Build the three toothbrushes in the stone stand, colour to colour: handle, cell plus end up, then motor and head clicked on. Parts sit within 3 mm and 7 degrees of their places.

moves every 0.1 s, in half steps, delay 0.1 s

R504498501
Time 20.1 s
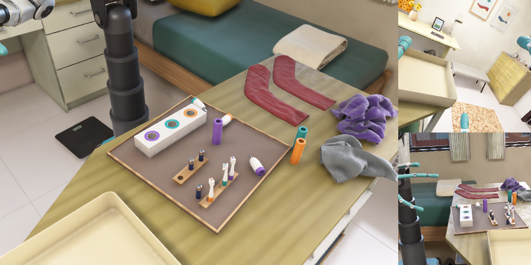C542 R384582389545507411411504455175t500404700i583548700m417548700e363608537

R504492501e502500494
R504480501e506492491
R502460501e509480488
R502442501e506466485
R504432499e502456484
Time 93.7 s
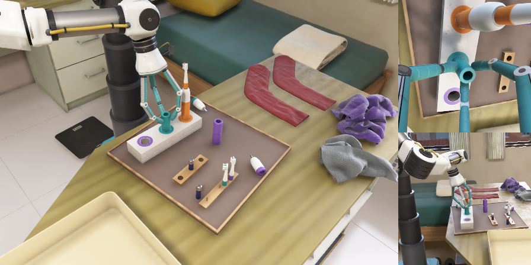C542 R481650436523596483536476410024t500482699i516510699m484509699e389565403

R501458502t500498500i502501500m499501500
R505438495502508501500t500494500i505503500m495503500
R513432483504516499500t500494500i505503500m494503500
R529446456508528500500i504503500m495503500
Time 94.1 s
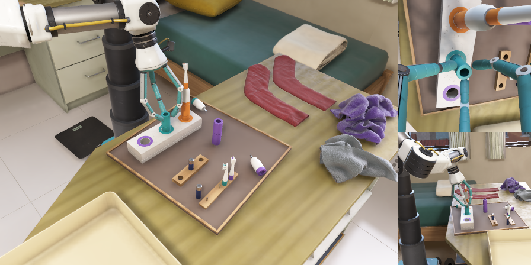C542 R481645436523596483536476410030t500478699i519511699m482510699e390564402

R547464428511536499500t500498501
R558492408513542499500i501501501
R565512397513546499500
R566530396513546499500m499500500
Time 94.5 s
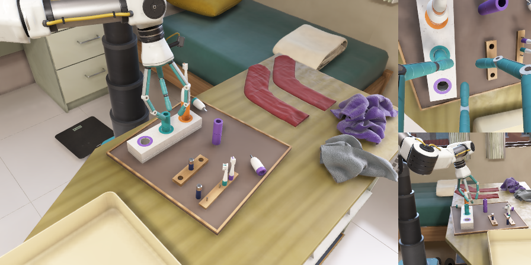C542 R486639427520597485520481404041t500473699i523514699m477513699e392561400

R565540399513548499500
R558550410511544499500t500499500
R550554424509540498500
R533552447507530498500
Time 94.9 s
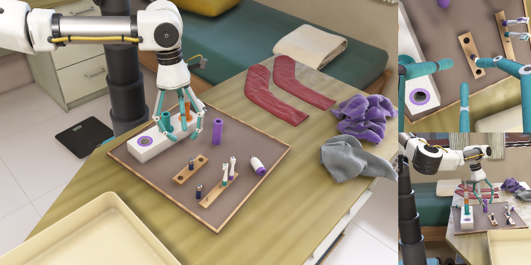C542 R496645411516598487496488401042t500473700i523514700m476513699e398563401

R519542470
R508526488501510498500
R502512499
hold
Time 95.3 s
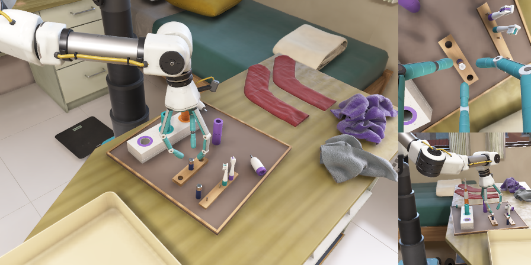C542 R500652404515598488483491402042t500472700i523514700m476513699e402566402

hold
hold
R501516504t500503500i497498500m502499501
R501530504t500509500i492495500m507497501
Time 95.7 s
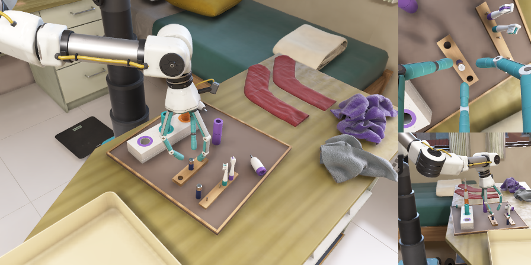C542 R500653404515598488482491402042t500472700i523514700m476513699e402566402

R501540504t500512500i489493500m510494500
R501534504t500512500i489493500m511494500
R499522504t500503499i496498499m504497499
Rt500507498i491495497m509495497
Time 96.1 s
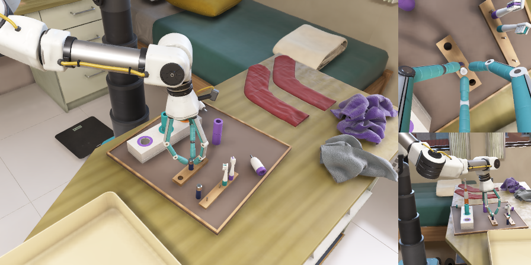C542 R500658404515598488482491402015t500486700i511506700m487507700e402568404

R499504504t500504500i498499500m503498500
Rt500503500i496498499m504498499
Rt500505498i491495497m509495497
Rt500509496i486492494m513492494
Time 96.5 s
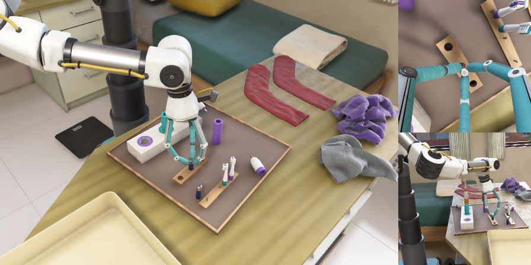C542 R500659404515598488482491402011t500488699i510505699m490506699e402569404

R499496502
R499480502
R499458504
R494430513501498502500
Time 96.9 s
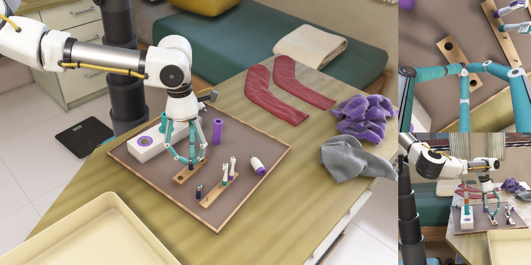C542 R500658404515598488482491402009t500489698i509505699m490506699e402569404

R487410525501494502500e486474484
R473402547503492505500
R461402568503490505500
R449410588503488505500
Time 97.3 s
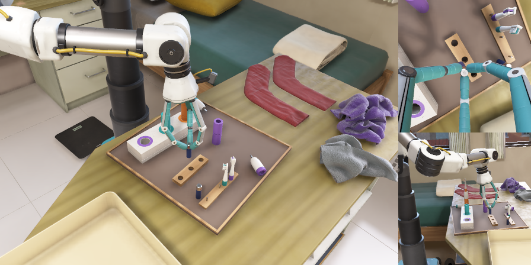C542 R498646408514598489484492402009t500489698i509505699m490506699e400565402

R442420598503488505500
R436434605504488507500
R436446605504490507500
R440462598504490507500
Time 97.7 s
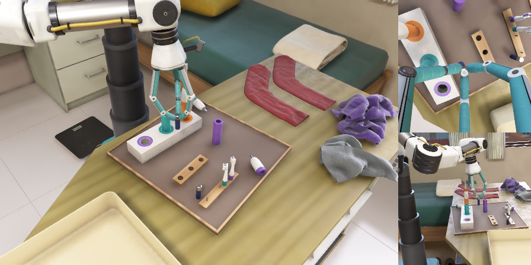C542 R489634422513599491491493401009t500489698i509505699m490506699e396561400

R450478584503492505500
R465498559
R479510538501496502500
R490512520i487494494
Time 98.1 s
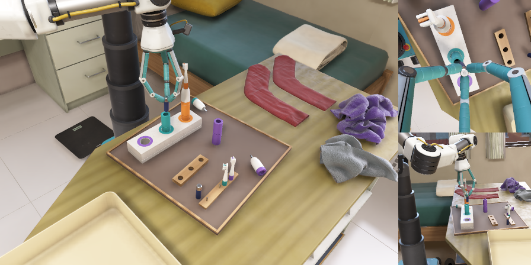C542 R482631435511599493495494400009t500489698i509505699m490506699e395561400

R495508509
hold
hold
hold
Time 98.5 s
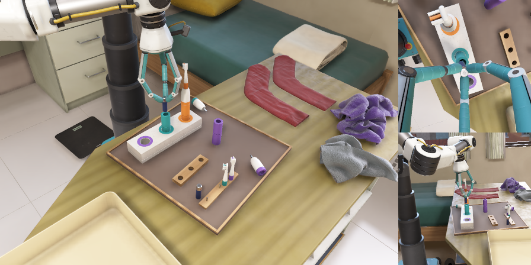C542 R481632436510599494496494400009t500489698i508505698m490506699e394562400

R502502501
R502506499499500502500
R502510499
R502510501
R501512502
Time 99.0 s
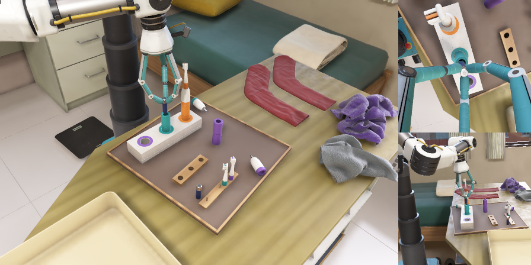C542 R481633436510599494496494400009t500489698i508505698m490506699e395563401

R501514504
R501512504
hold
hold
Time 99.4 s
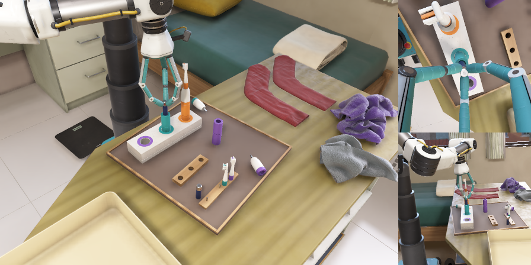C542 R481636436509599494496494400009t500489698i508505698m490506699e395563401

hold
R499498502
hold
R499500502i488495496m513493495
R499510502
R499522504
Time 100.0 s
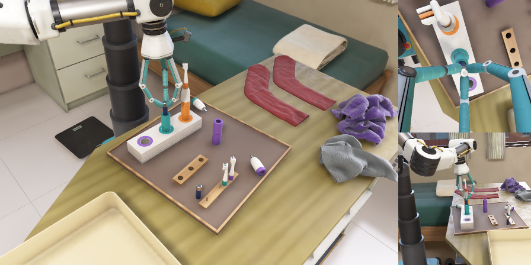C542 R481636436509599494496494400009t500489698i508505698m490506699e395564401

R499532504
R501534504
R501530504
R501524504
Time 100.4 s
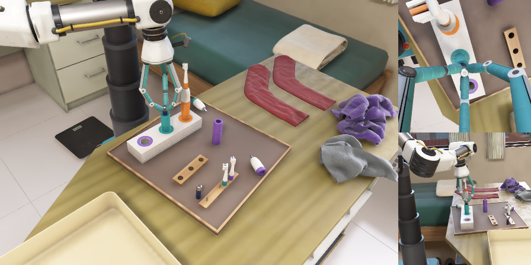C542 R481640436509599494496494400009t500489698i508505699m490506699e394565402

R499516502
hold
hold
hold
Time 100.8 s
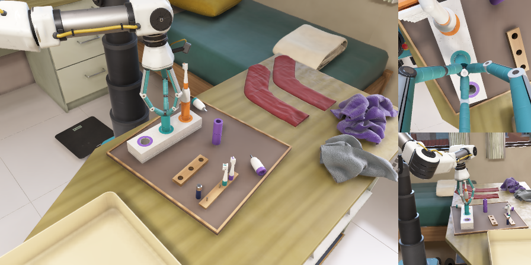C542 R481644436509599494496494400009t500489698i508505699m490506699e394566403

R501500504t500504499i493497498m506496498
R501502504t500501500i500500501m500500501
Rt500499500i501500500m499501500
R499498502t500498500i501501500m498501500
R499474502502504501500t500498500i501501499
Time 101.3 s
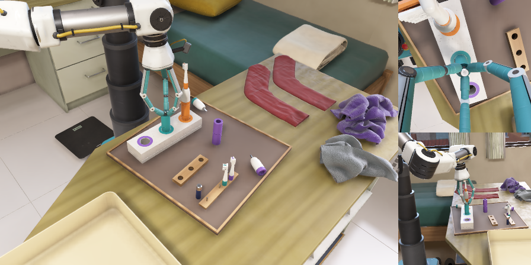C542 R481644436509599494496494400011t500488699i510506700m490507699e394566403

R501442502504510501500t500497500i502502499m497501500
R505400505508518502500t500491500i509505500m492504500
R508370510509526505500t500485501i514508501m487507501
R511352520511530507500t500482501i516509501m485509501
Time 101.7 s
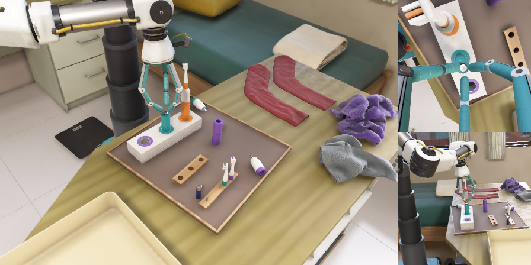C542 R481637436509599495492496400020t500483698i513508699m486508699e395564401

R516348531512534508500t500485500i514508500m487508500
R526354549512534508500t500491500e578450480
R536368566514534508500m496502500e594428476
R549404588512532509500e613424481
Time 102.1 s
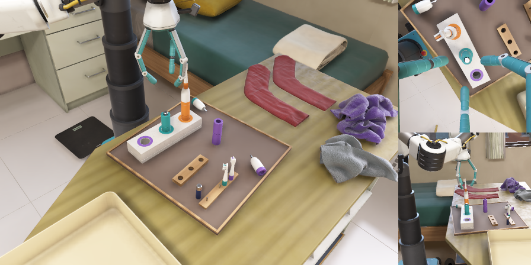C542 R483615440506600500475502403060t500463699i532519699m469518699e403559398

R559448603512532509500e620450499
R561506610511532511500
R560554607511534511500
R553594595511534511500
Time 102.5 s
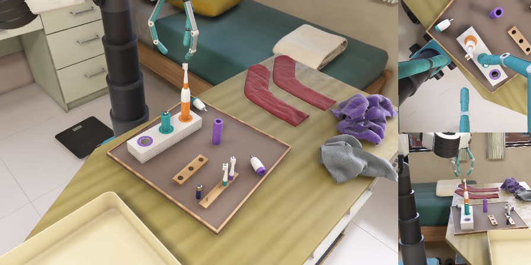C542 R491604454501600506459506409063t500462699i533519699m468519699e422550397

R546618581511536511500
R540632567510536509500
R533642554509534511500
R528648543509534511500
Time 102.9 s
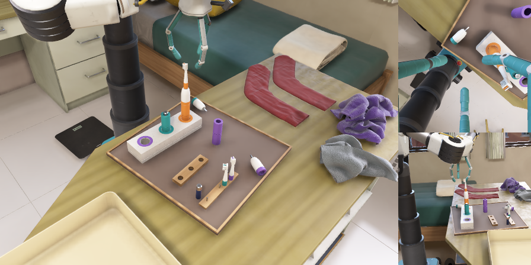C542 R499620467496599512442508419063t500462699i533519699m468519699e432561405

R522650533509534511500
R518644524508532510500
R512630518506528508500
R509604511504522507500
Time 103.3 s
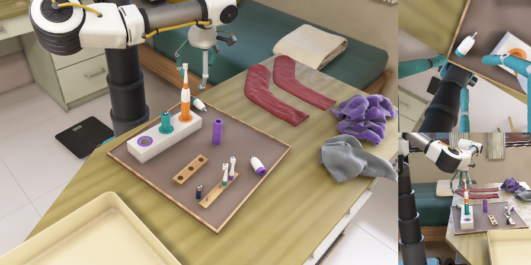C542 R502643473492598519428507431063t500462699i533519699m468519699e433572413

R504576507
R503546505501508502500
hold
hold
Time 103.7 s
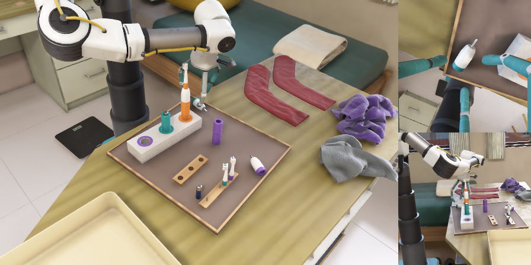C542 R504657475491597522421506439063t500462699i533519699m468519699e432578417

hold
hold
R499520502t500503500i498498500m502499500
R501538504t500505500i496497500m504497500
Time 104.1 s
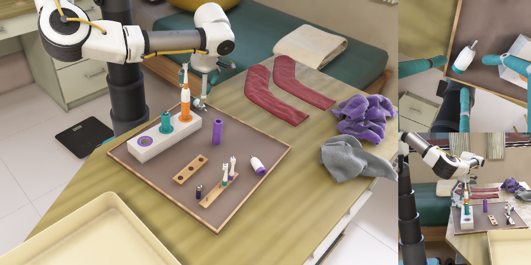C542 R504658475491597522421506439063t500462699i533519699m468519699e432578418

R501550504
R501544504t500505500i496498500m504498500
R501530502t500505500i496498500m504498500
Rt500505500i496498500m504498500
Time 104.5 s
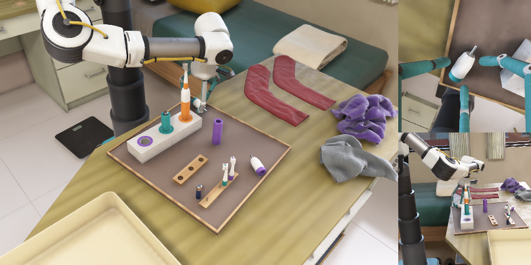C542 R504665475491597522421506439051t500469699i528516699m472516699e432580419

Rt500505500i496498500m504498500
Rt500505500i496498500m504498500
Rt500505500i496498500m504498500
Rt500505500i496498500m504497500
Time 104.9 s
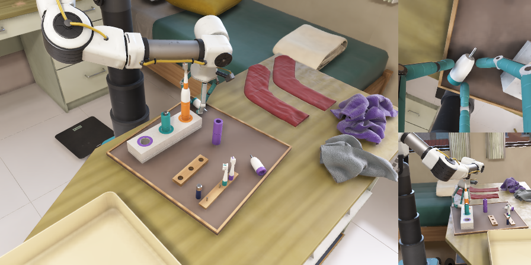C542 R504667475491597522421506439039t500476699i523513699m477513699e432581420

Rt500505500i496498500m504497500
Rt500499500i496497500m500499500
Rt500504499i496497499m504497499
Rt500512496i488492495m514491495
Rt500521493i479488492m524486491
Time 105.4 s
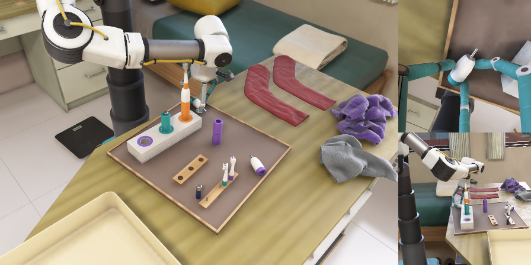C542 R504667475491597522421506439034t500477700i519512700m479512700e432581420

Rt500522492i477485490m525485489
R499494502499500498500t500521493m523484491
R499472504500498494500i480483491m519484491
R497444503500494485500t500520494m518483492
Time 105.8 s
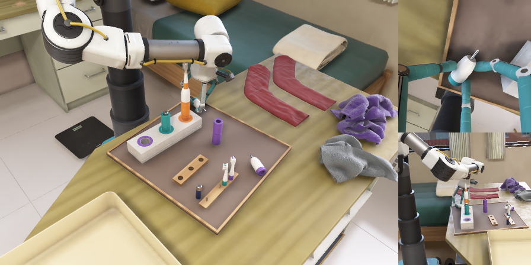C542 R504667475491597522421506439027t500480698i516512698m485512698e432581420

R496414501500488475500
R492394500501482465500e437470450
R488384497499478456500i482483491
R485380494498476454500
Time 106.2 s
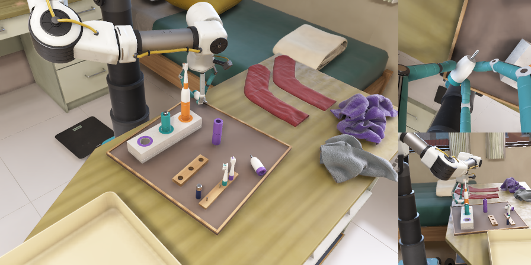C542 R504656475501598522425515435027t500479699i515512698m484511698e427577415

R482380491497476451500i482482492m517483492
R480380488494476453500
R478382484492476452500
R476384481490476452500t500521493i483482492m517482492
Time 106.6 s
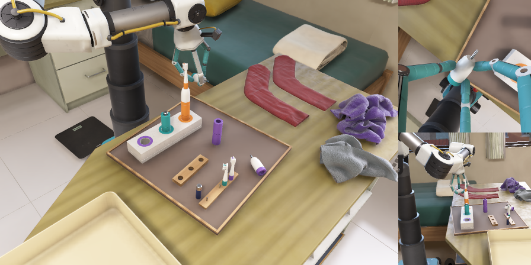C542 R503638473523595521440531426027t500479699i516511698m484511698e414571407

R474388474488478453500
R469390469486478453500
R465394461486478453500i484481492m516482493
R459400454484480452500
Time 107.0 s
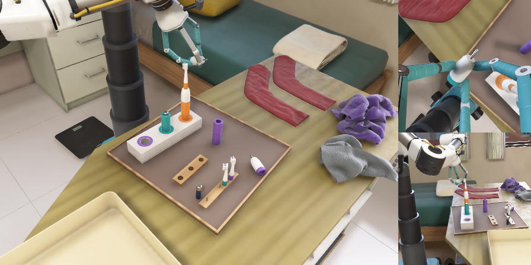C542 R501620469544588520458539418027t500478699i516510698m484510698e399563401

R454414442481482454500
R446428432480482453500m514482493
R440454422480484453500
R436478414478484453500
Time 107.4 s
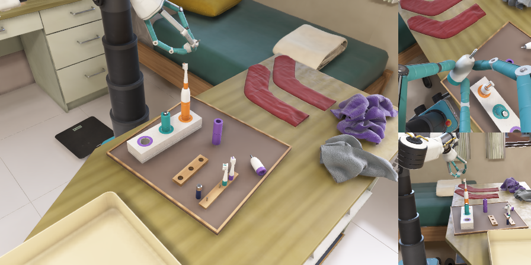C542 R495605460563576518477539411027t500478699i516509698m485510698e376551399

R437512412476486452500
R440542415473488453500i485482493
R448570424473490453500
R455588438471492453500
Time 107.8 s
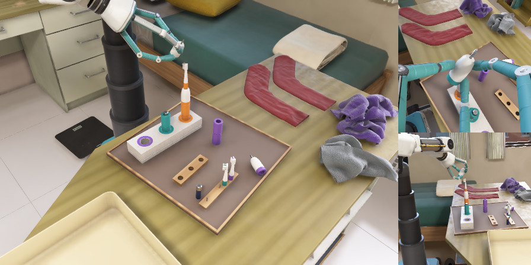C542 R486604446578560515494532405027t500478699i516509698m484509698e350537406

R464598455473494455500m513482493
R471600469472496459500
R478602482472496459500
R485606488471498461500i486481493m513483493
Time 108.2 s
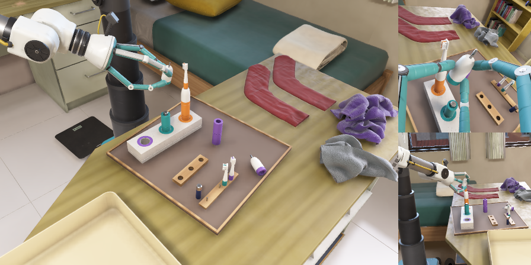C542 R481617437590542511504518402027t500477699i516509698m484509698e344538411

R489598495474498466500
R492582500480500474500
R495554503488500484500i487481492m512483493
R498528506494502492500
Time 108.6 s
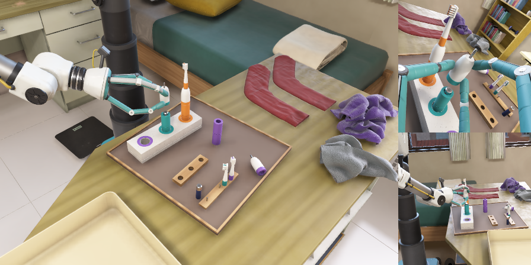C542 R479632434596526508507503400027t500477699i516509698m484509698e347552413

R501510504
Rm511482494
hold
hold
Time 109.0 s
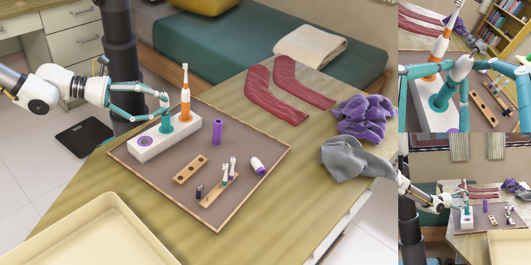C542 R479635435597522507507500400027t500477699i516508698m484508698e348556415

Rt500524492i488482493
hold
hold
R501496502
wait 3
R501498502492500506500
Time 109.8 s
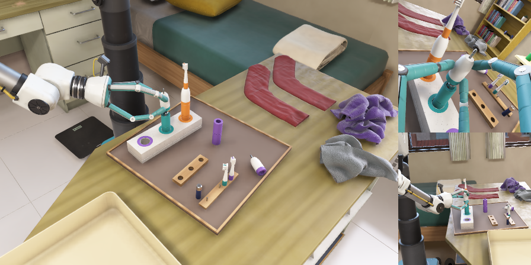C542 R479635434597523506507500400027t500477699i516508698m483508699e348556415

R502498501487500511500
R502502501487500511500
R501506502
R501512502
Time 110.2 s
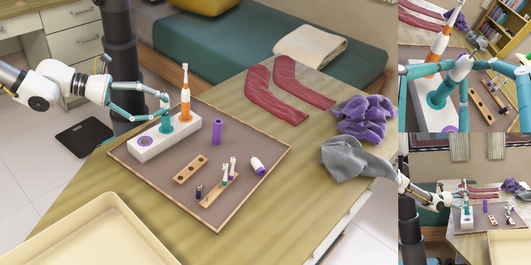C542 R479636434596527505507495400027t500477699i516508698m483508699e347555415

R501514502
R499512502
hold
R499502504
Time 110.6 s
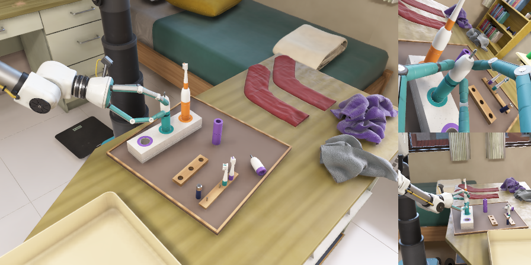C542 R480638434596528505507494400027t500476699i516508698m483508699e347556415

hold
hold
hold
R502510501506500502500t500534487i483479491m516480491
R502524499514500502500t500544481i471472483m528473483
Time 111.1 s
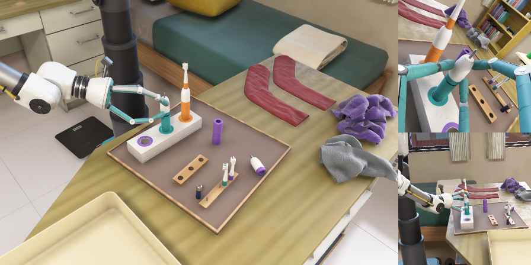C542 R479638434596528505507495400027t500477699i516508698m483508699e347556415

R503534497520500501500t500545480i470471482m530472482
R499540496520500503500t500539484i470470481
R497538497515500504500m526470483
R497534497t500538485i458478478m536477479
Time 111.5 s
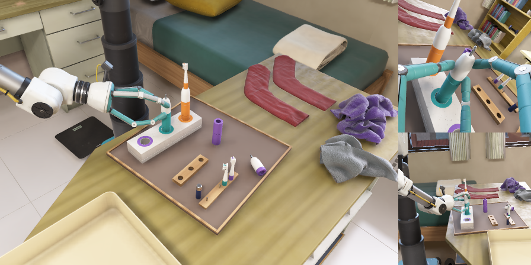C542 R480640434596526508507504400025t500477698i519507698m489509697e350557414

R496518499497500505500
R496500501488500505500
R498484501482500504500
R498476501482500504500i469477481
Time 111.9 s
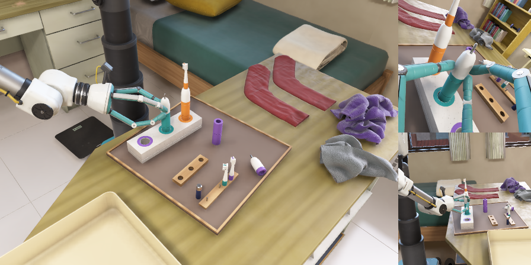C542 R480641434596527508507505400019t500478698i507510696m493510696e350557414

R499478502
R501480502i474476483m536476479
hold
hold
